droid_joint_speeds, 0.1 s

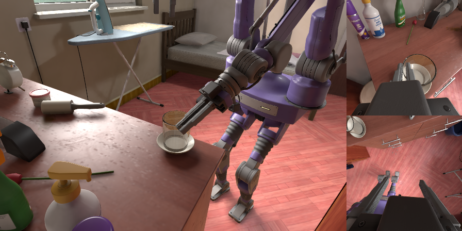R joints 6 4 65 1 81 -6, 418 -218 325, 0 0 -100, 0 -100 0, 80. L joints -2 18 124 16 28 -16, 614 119 92, 80 -16 -58, -16 -99 5, 8. Torso joints 264. Camera 937 444 399, -57 -64 -51, -76 64 4

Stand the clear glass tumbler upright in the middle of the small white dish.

[0.00, 0.00, 0.00, 0.00, 0.00, 0.00, 0.00, 0.00, 0.00, 0.00, 0.00, 0.00, 0.00, 0.67, 0.000]
